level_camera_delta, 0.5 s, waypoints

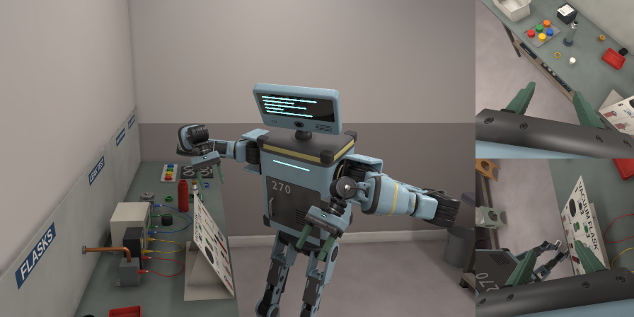R -86 576 1361, 31 87 -38, -95 30 -9, 70. L 227 602 940, -48 77 -42, -64 1 76, 69. Base. Camera 1776, 1 32 95, 100 -2 0

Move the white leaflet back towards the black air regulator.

R517481501499500504500 L500500500500500500500 B500500500
